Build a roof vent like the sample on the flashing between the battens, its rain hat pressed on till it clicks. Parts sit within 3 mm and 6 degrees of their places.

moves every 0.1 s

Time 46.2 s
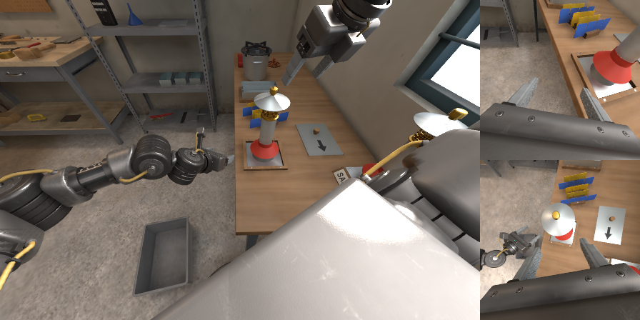C550 R534537340480588542591501542075e609477293 L482611349531559574592500461084e399568279

done
